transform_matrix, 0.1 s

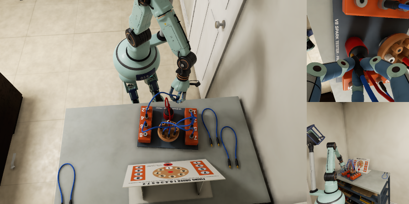R 417 22 159, 19 -23 -95, 55 -78 30, 9, tips 0 -14 146, 11 6 145, -10 5 145. Base. Camera 906 -359 1213, -44 21 -87, 44 90 0
matrix: 0.811 0.552 0.194 0.417 0.584 -0.780 -0.226 0.022 0.027 0.296 -0.955 0.159; gripper: 0.009; thumb: 0.000 -0.014 0.146; index: 0.011 0.006 0.145; middle: -0.010 0.005 0.145
base: 0.000 0.000 0.000

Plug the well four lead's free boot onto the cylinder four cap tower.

matrix: 0.876 0.453 0.162 0.461 0.481 -0.833 -0.274 0.020 0.011 0.318 -0.948 0.166; gripper: 0.007; thumb: 0.000 0.006 0.135; index: -0.011 -0.008 0.129; middle: 0.013 -0.007 0.129
